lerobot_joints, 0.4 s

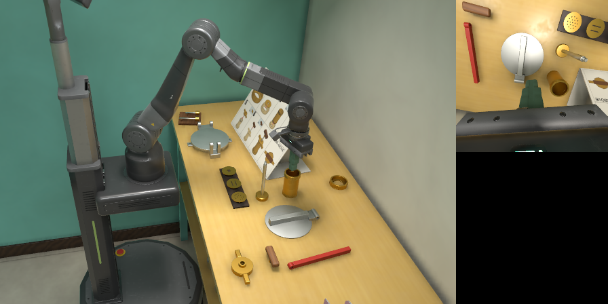R joints 26 36 70 -1 73 137, 523 -301 212, 0 -1 -100, -30 95 -1, 0. Torso joints 490. Base. Camera -15 -1441 1153, 21 78 -58, 97 -24 4
{"j1.pos": 26.0, "j2.pos": 36.3, "j3.pos": 70.5, "j4.pos": -0.6, "j5.pos": 72.6, "j6.pos": 136.8, "grip.pos": 0, "t1.pos": 490.2, "forward.pos": 0.0, "left.pos": 0.0, "turn_left.pos": 0.0}

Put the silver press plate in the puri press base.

{"j1.pos": 26.2, "j2.pos": 37.2, "j3.pos": 70.5, "j4.pos": -0.6, "j5.pos": 71.8, "j6.pos": 138.3, "grip.pos": 36, "t1.pos": 490.2, "forward.pos": 0.0, "left.pos": 0.1, "turn_left.pos": 0.0}
